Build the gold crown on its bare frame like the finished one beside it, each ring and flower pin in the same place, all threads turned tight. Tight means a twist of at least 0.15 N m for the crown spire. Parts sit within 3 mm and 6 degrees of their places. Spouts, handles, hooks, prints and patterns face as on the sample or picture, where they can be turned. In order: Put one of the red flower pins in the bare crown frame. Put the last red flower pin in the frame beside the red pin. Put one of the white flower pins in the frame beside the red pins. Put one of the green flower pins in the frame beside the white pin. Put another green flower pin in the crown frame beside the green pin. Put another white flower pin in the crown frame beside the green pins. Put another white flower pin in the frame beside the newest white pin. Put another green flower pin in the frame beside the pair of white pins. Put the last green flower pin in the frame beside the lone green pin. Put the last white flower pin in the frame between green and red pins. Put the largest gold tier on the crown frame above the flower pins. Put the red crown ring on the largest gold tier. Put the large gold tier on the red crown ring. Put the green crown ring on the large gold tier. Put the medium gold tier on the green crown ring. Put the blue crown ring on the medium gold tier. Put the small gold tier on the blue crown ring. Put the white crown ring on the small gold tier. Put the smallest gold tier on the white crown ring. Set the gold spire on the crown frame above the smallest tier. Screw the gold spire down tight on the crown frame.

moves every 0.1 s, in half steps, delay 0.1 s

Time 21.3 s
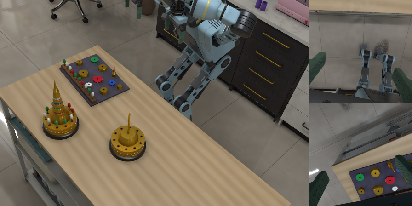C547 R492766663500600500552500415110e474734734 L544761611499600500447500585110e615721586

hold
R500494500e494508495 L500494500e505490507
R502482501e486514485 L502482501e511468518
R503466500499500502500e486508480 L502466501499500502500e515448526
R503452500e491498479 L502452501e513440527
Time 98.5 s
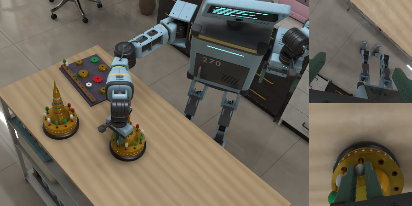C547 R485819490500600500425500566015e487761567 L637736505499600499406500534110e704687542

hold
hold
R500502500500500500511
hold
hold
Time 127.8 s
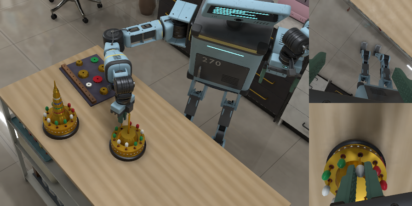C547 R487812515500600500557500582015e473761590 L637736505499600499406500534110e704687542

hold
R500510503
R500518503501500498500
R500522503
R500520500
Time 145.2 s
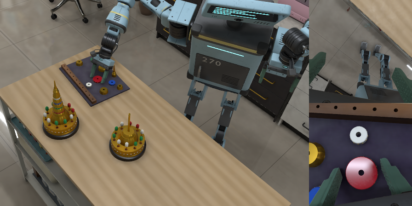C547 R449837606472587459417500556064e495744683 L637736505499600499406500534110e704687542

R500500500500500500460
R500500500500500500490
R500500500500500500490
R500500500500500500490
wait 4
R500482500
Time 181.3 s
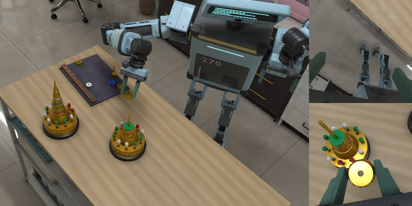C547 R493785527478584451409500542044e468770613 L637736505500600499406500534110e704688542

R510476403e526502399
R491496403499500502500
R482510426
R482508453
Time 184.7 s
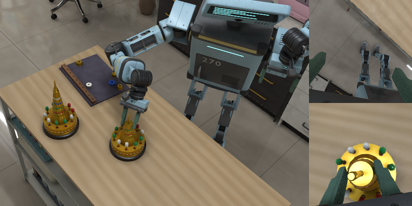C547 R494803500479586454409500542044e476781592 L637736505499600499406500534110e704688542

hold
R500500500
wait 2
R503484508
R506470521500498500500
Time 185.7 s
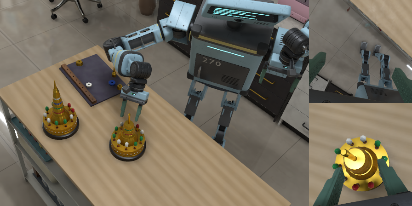C547 R494799509484586452405500532054e473778600 L637736505499600500406500534110e704688542

R484524571501462498500
R485524569500462500500
R484522571500462500500
R483522572500462500500
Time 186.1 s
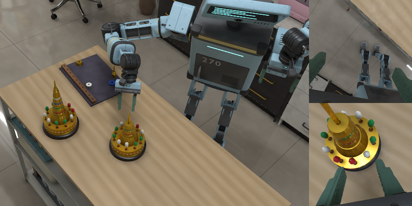C547 R490803524498586450400500504050e468771624 L637736505499600500406500534110e704688542

R483524572500464500500
R484524574501464498500
R484524574501462498500
R483522572500462500500
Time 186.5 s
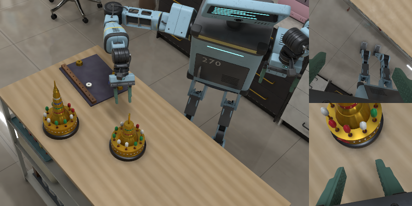C547 R487808540512587452403500476050e469755643 L637736505499600499406500534110e704688542

R483522572499462502500
R481522574500462500500e520458535
R481524574500462500500
R483524575500462500500
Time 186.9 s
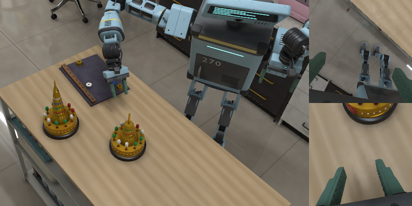C547 R483813556525587457413500450050e474741653 L637736505499600499406500534110e704687542

R484524576500460500500
R483522575500460500500
R483524572500462500500
R481524574500462500500
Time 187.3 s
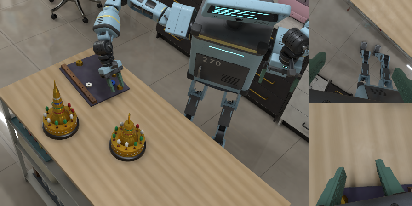C547 R479818573537586466431500427050e477736658 L637736505499600499406500534110e704687542

R483524575500462500500
R483524575500462503500
R481524574500462503500
R483522572500464500500
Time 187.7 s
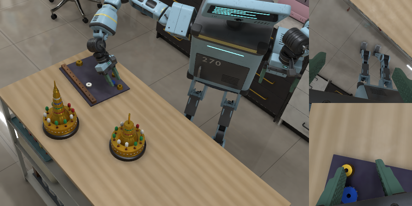C547 R475823589545586477454500411050e479735660 L637736505499600499406500534110e704687542

R486516556500472500500
R490510536502480501500
R496506517
hold
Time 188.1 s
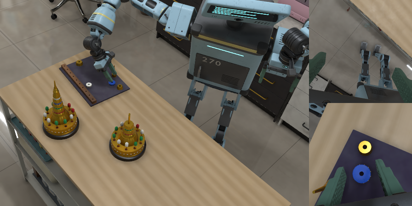C547 R472827602548587487474500403050e479735661 L637736505499600499406500534110e704687542

hold
R500500500
R500502500
R500510500
R501522498
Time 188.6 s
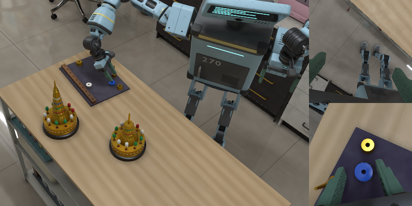C547 R472827602548587488475500403050e479735661 L637736505499600499406500534110e704687542

R500534497
R498542499
R500534500
R502522501
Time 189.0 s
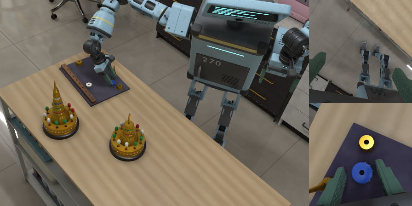C547 R471834602548587488475500403050e477738659 L637736505499600499406500534110e704687542

R500510500
hold
hold
R500500500500498500460
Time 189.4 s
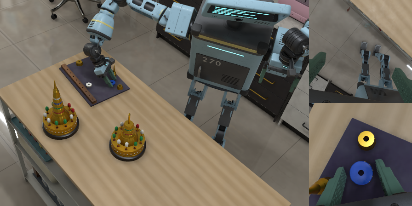C547 R471837602548587488475500403050e476740658 L637736505499600499406500534110e704687542

R500500500500498500460
R500500500500500500460
R500500500500500500463
hold
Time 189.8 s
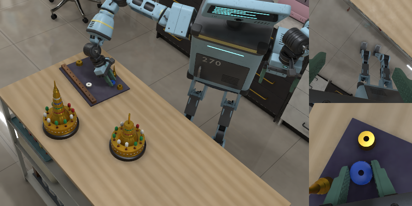C547 R471837602548587488476500403036e476740658 L637736505499600499406500534110e704687542

hold
R501482498
R502460494500504500500e511486515
R505438475498514499500e517480523
R509424455498526499500
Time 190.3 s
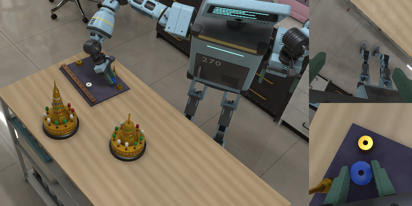C547 R472831601548587487473500404036e477738659 L637736505499600499406500534110e704687542

R513422442500534497500
R515424436500536497500
R514430435500536497500
R513428432498538499500
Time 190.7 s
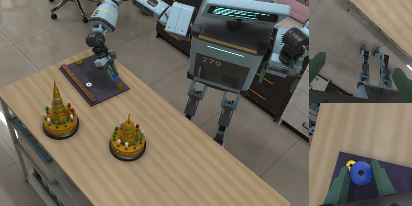C547 R475815588544586475451500413036e481733663 L637736505499600499406500534110e704687542

R515430434498538499500
R514428435498538499500
R512430434498538499500
R512430434498538499500
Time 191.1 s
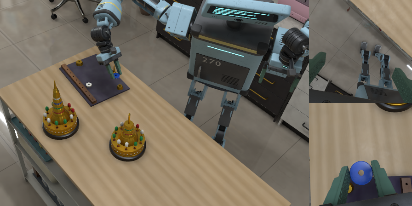C547 R478799574535586463428500431036e482729663 L637736505499600499406500534110e704687542

R512430434497538497500
R512432437497538497500
R512440434498538499500
R513448430498538499500
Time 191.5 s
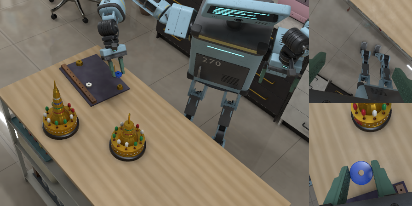C547 R481784559524585453411500454036e482725660 L637736505499600499406500534110e704687542

R514460425498538499500
R514470422498538499500
R515482421498538499500e485474432
R514490420498538499500e496458422
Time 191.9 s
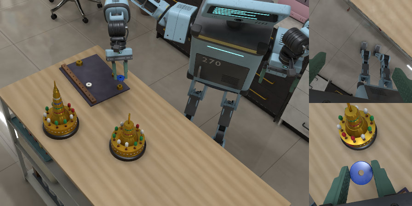C547 R484776543510585448402500481036e480719649 L637736505500600499406500534110e704687542

R512498415497538500500
R515506412497538500500
R517510409497538500500e545422378
R519512408497538500500e536454378
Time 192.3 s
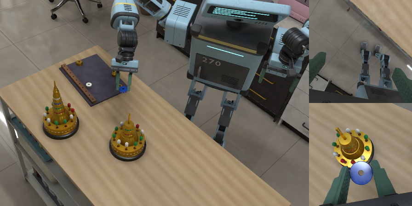C547 R488777524495584447400500509036e483705629 L637736505500600499406500534110e704687542

R516512411497538500500e523484388
R514512417499536502500e515504397
R511508433499530502500e510514421
R508506454497520500500e505516449
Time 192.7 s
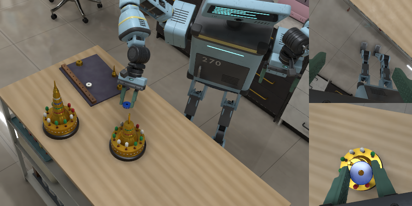C547 R493780505481584449406500535036e489699603 L637736505499600499406500534110e704687542

R504500477498510499500e500510476
hold
hold
R499502502
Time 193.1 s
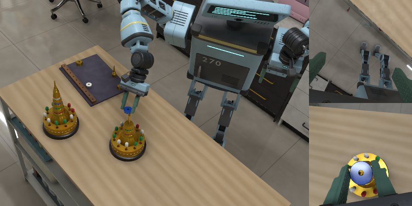C547 R494780500477584450409501542036e489702596 L637736505499600499406500534110e704687542

hold
hold
R502506501499500502500e496506499
R503514503e491512498
R502520501e488518495
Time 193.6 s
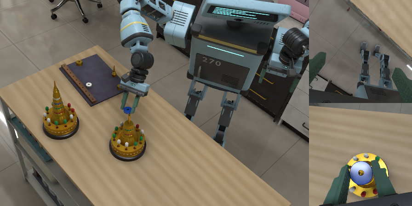C547 R494781500477583450409500542036e489702596 L637736505499600499406500534110e704687542

R500520500e490516494
R500512500e494510495
Re498506496
R500512500503500500500
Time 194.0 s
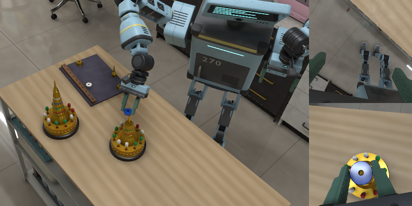C547 R494783500477583449409500542036e487705596 L637736505499600499406500534110e704687542

hold
R500510500
R500502500500500500500e493508502
R500496500e489510506
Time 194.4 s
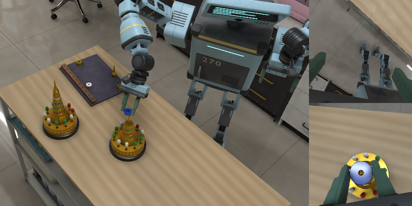C547 R494783500476583449409500542036e487705596 L637736505499600499406500534110e704687542

R502494501e489510506
R503496503e490510505
R502508501e489516501
R500516500e489518498
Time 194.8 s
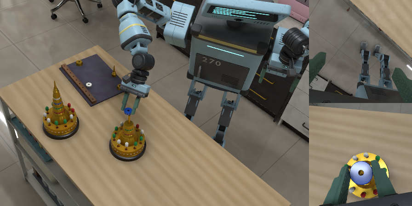C547 R494782501476583449409500542036e485707597 L637736505499600499406500534110e704687542

hold
R499512502500500500500
hold
hold
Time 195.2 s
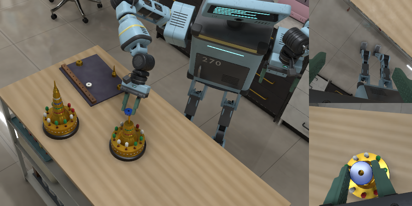C547 R494783501476582447409500542036e483709597 L637736505499600499406500534110e704687542

R500504500e497504500
R500496500e493510502
R500494500500500500500e492512503
R500496503e492512503
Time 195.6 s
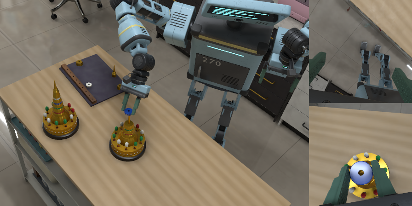C547 R494783501476582448409500542036e482710597 L637737505499600500406500534110e704687541

R500508503e494510500
R500514500e498506496
R500512500e498504496
hold
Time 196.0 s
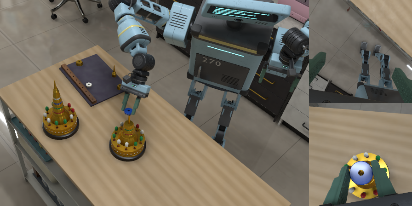C547 R494783501476581447409500542036e481712598 L637736505499600499406500534110e704688542

R500512500
hold
R500510500
R500504500
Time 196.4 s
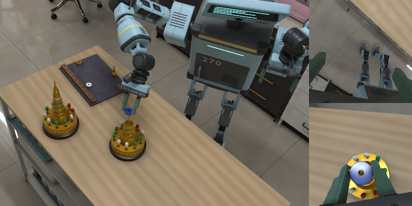C547 R494783501476581447409500542036e481712598 L637736505499600499406500534110e704687542

R500496500
R500494500
R500496500
R500508500
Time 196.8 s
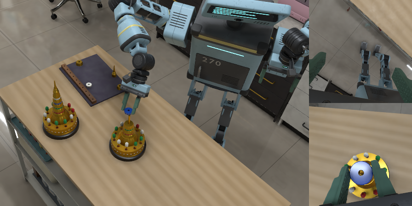C547 R494782501476582448409500542036e481712598 L637736505499600499406500534110e704687542

R500516500
R500512500
hold
hold
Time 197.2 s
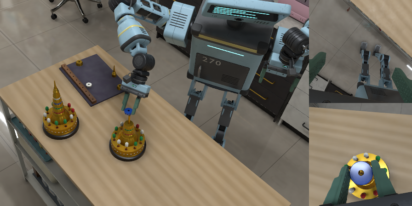C547 R494783501476581447409500542036e481712598 L637736505499600499406500534110e704687542

R500504500
R500496500
R501492498
R502490494
R504494493
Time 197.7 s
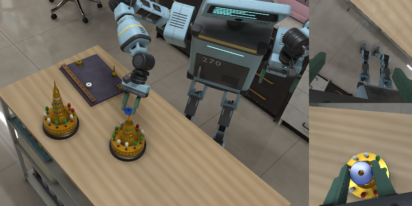C547 R494782501476582448409500542036e481712598 L637736505499600499406500534110e704687542

R504500493
hold
hold
hold
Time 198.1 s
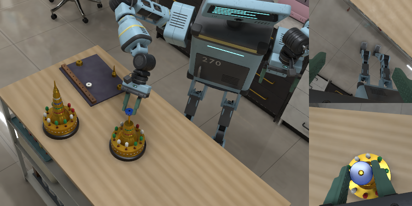C547 R495782499476582448409500542036e482711597 L637736505499600499406500534110e704687542

R502500501
R501504498
R501512498502500501500
R501518498
R500512500
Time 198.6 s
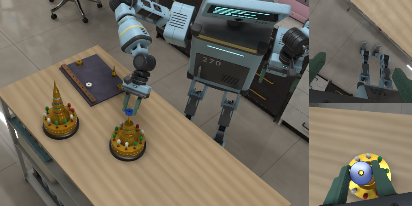C547 R495783499476582448409500542036e482711596 L637736505499600499406500534110e704687542

R500504500
hold
hold
R502506501
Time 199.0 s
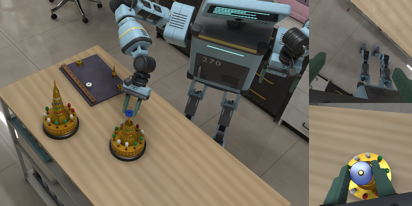C547 R495785499476582448409499542036e482712595 L637736505499600499406500534110e704687542

R502512501
R500516503
R500520503501500498500
R499528502505500497500
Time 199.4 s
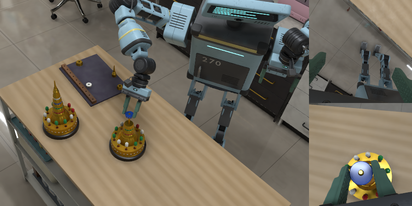C547 R495787499476582448409500542036e482712595 L637736505499600499406500534110e704687542

R500536500510500495500
R500542500510500495500e492530482
R500542500e485540487
R499536502503500500500e489528491
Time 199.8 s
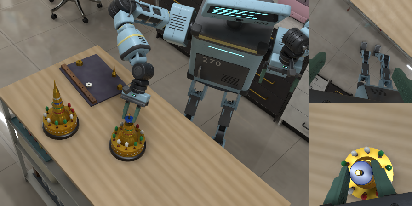C547 R496795499478585453409500542036e481716592 L637737505499600500406500534110e704687542

R499522502
R500512500
hold
hold
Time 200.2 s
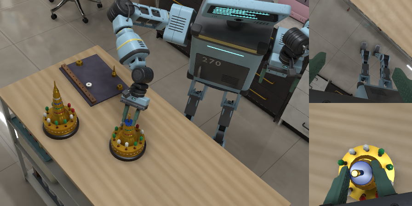C547 R495799499478585453409499542036e480720590 L637736505499600499406500534110e704687542

hold
R500502500500500500511
hold
R500502500
hold
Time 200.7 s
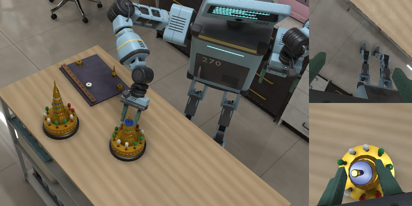C547 R495799499478585453409499542047e480720590 L637736505499600499406500534110e704687542

hold
hold
R503484508
R507466522
R505458552
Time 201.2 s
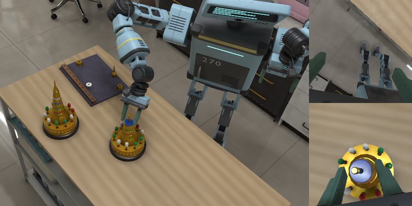C547 R496797501478585453409499542047e480720591 L637736505499600499406500534110e704687542

R495464580501500498505
R482488595
R469514600
R464528601
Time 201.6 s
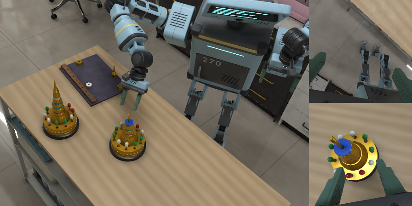C547 R493792518478586453409500542052e475719608 L637736505499600499406500534110e704687542

R465528599
R472524584
R477520570
R478518563
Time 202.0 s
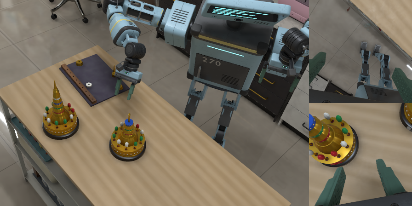C547 R486797538478586453409500542052e469737632 L637736505499600499406500534110e704687542

R479520561500498500500
R478520563e535650567
R474520567e546608566
R468522580e562596572
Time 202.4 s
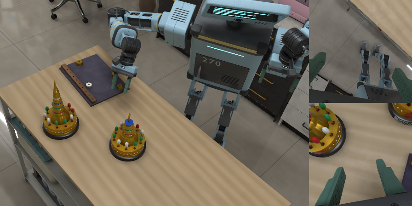C547 R481801552479585452409500541052e473769649 L636736505499600500406500534110e704688542

R460524592
R453528597
R448528598
R443528594e578532559
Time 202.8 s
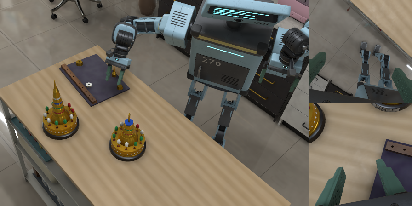C547 R472807572479586453409500541052e489790666 L637736505499600499406500534110e704688542

R439528590e565510553
R436528587
R434528586503500500500
R433526584
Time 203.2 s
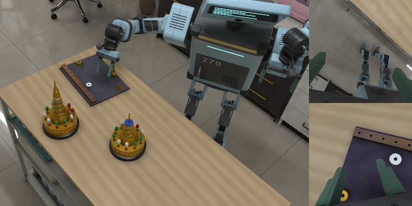C547 R458813592479586453409500541052e505795678 L637736505499600500406500534110e704688541

R433528584
R434528583
R434528583
R434528583
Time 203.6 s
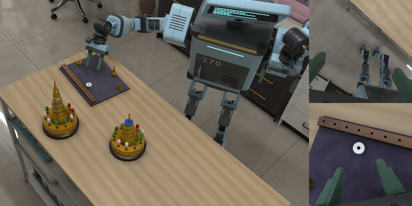C547 R443819610480586454409500541052e511796682 L637736505499600499406500534110e704688542

R433528584
R434526583
R435526581
R448522563
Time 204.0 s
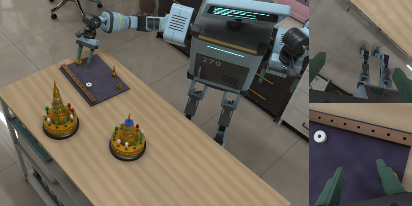C547 R428824628480586453409501540052e510794682 L637736505499600499406500534110e704688542

R464514545
R482506524
R493502508
hold
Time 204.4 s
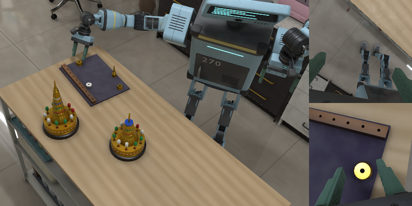C547 R421827637480586453409500540052e507792681 L637736505499600499406500534110e704688542

hold
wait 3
Re500478513
Re500458524
Re500454524
